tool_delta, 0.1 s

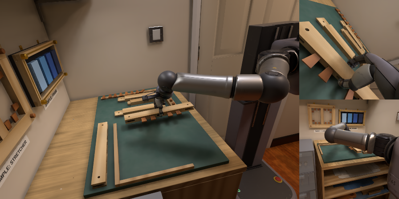R 12 384 614, 0 100 0, -21 0 98, 34, tips 13 15 104, 20 62 106, 5 62 105, -8 35 48. Base. Camera 449, -4 46 88, 100 8 0

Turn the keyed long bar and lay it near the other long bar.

R522486484500500474485t501517496i499491498m500491498r500501499 B500500500
